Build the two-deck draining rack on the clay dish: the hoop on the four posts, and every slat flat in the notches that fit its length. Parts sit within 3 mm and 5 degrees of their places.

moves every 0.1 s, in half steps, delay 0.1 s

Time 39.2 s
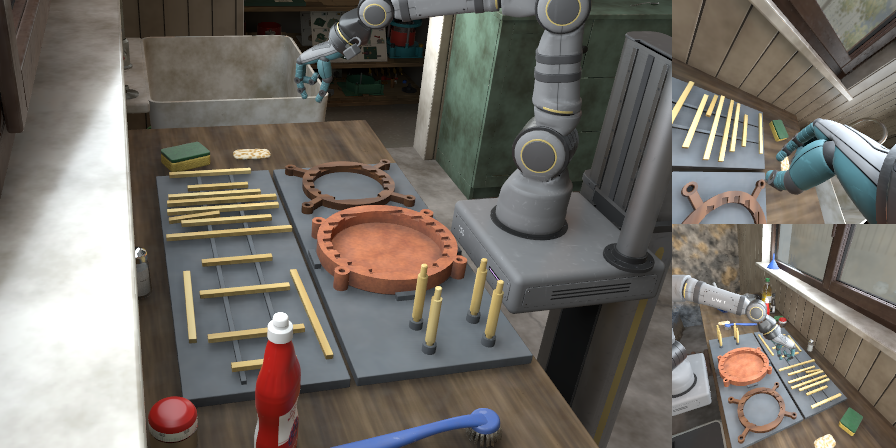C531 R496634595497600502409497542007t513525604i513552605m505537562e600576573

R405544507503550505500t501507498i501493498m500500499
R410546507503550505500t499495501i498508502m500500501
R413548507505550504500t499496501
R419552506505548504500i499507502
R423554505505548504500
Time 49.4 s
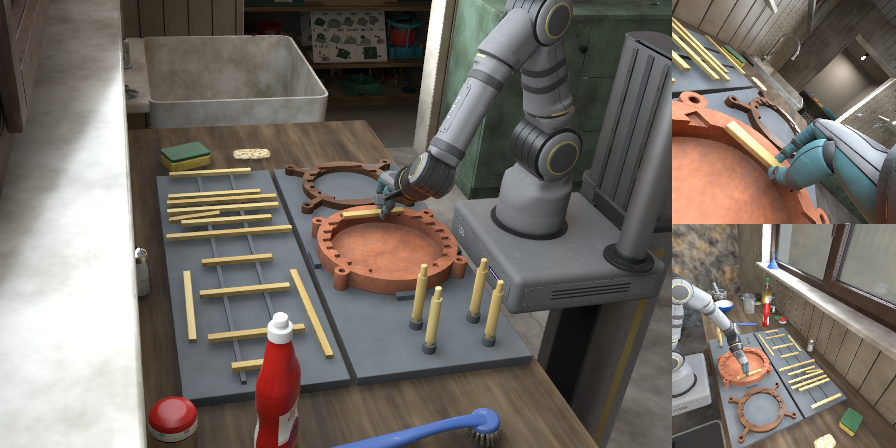C531 R534679569487596525475472593001t513528605i513549606m505534555e589579562

hold
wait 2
Rt500503499i500497499
Rt500499500i500499500
Ri500501500
Rt500499500i500502500
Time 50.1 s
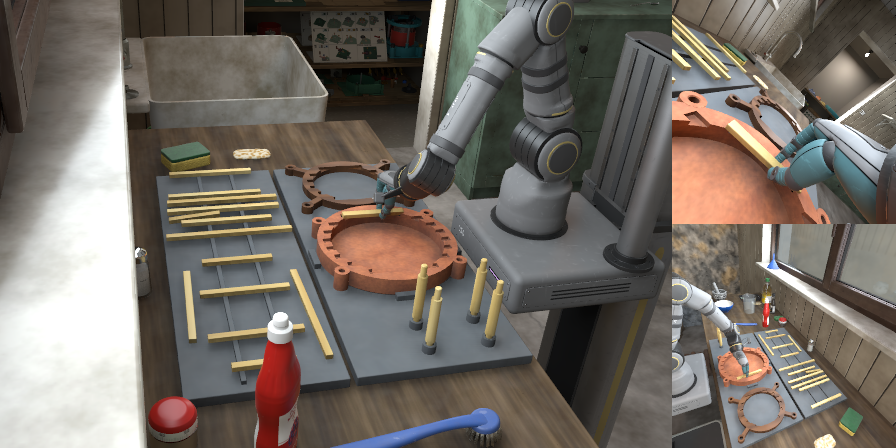C531 R534679569487596523475474593002t512528605i513549606m505534555e589579563

Rt500498500i500503500
Rt500497500i499503500
Ri499503500m500500501
Rt501500500m500500502
Rm500501504
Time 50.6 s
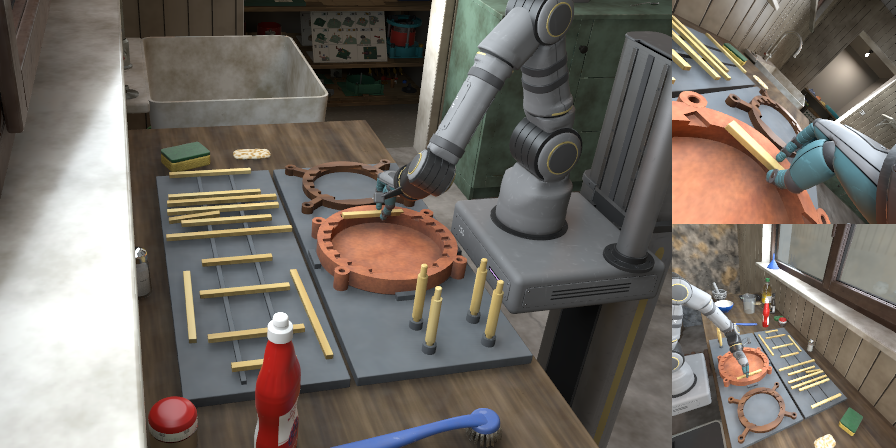C531 R534679569487596523475474593007t512524605i513553606m505534555e589579563

Rt500501500i500500499
Rm500502505
hold
R500496500
R500494500
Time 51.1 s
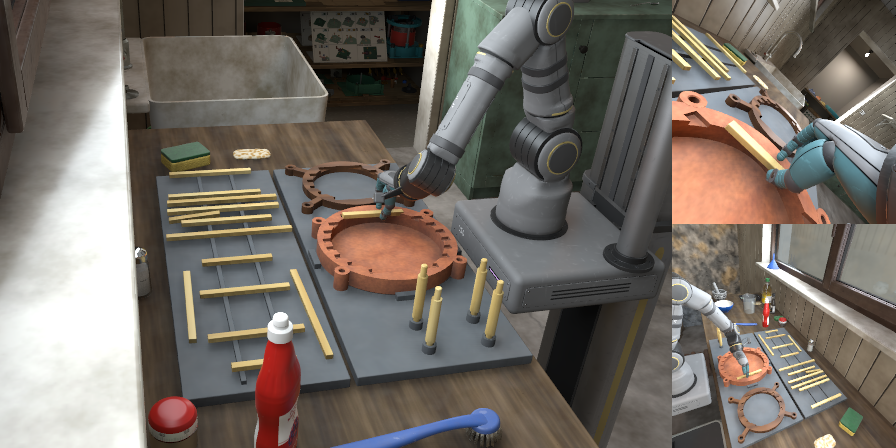C531 R534679569487596523475474593007t513525605i513554605m505536561e589579563

R498488501m500501501
R498478501
R492468495498494501500
R479458485497486499500m500500501
R463458471496476500500
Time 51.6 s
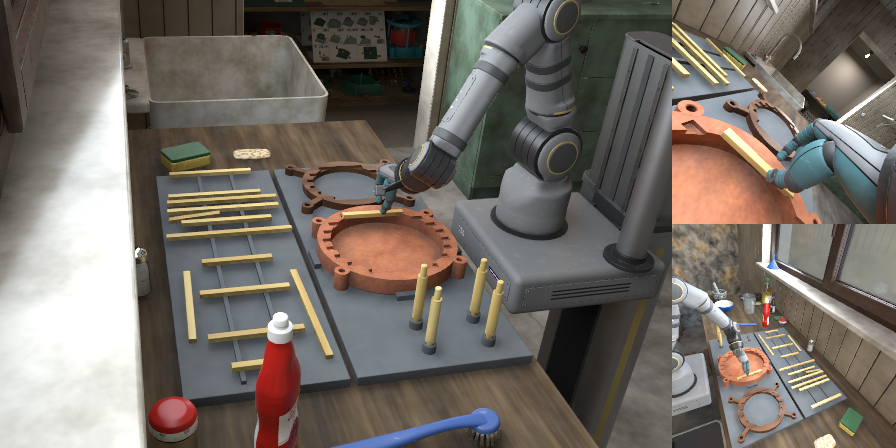C531 R534674568487597522473475593007t512525605i513554605m505537562e592578564

R449462459494466499500
R439472451493460500500
R434478447493458500500
R429482443493458500500
R424486439492456498500
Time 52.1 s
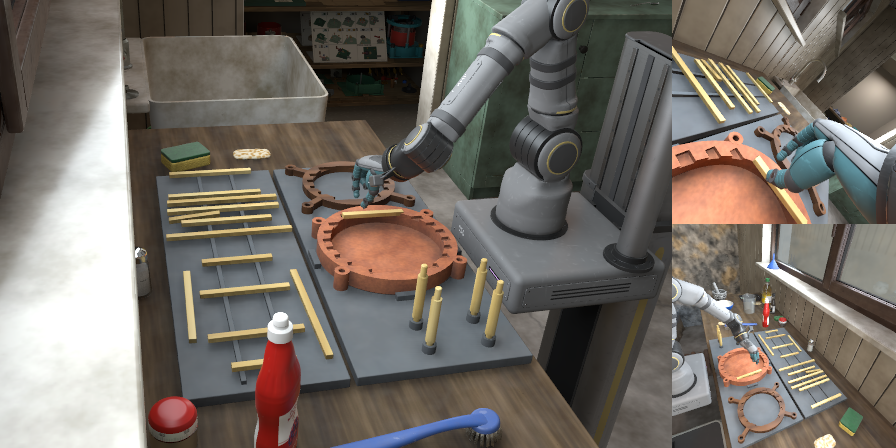C531 R522667558482597514449479584007t512525605i513554605m505536562e596577565

R419490435492456498500
R416492432492456498500
R413494429493456497500
R410496427493456497500
R406500424492456495500e440522490
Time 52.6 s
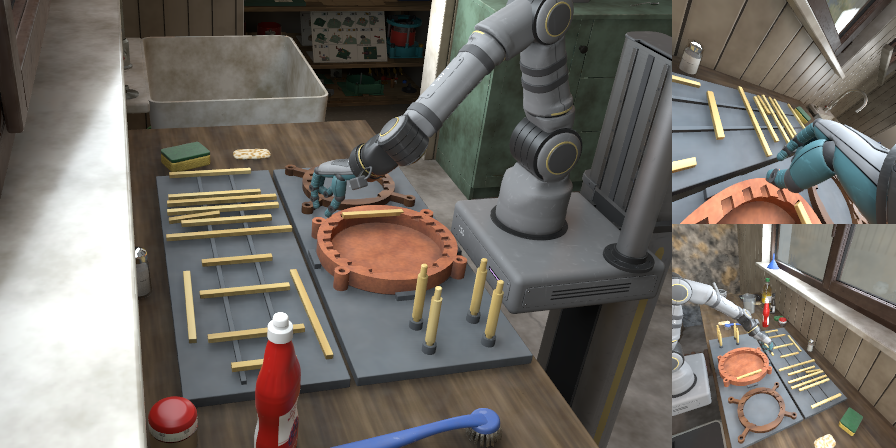C531 R504665543482598503424485563007t512525605i513554605m505536562e589579563

R406502424492456495500e434528492
R406506424492456495500
R406508424492458495500
R409510425492458495500
R408512428492456495500
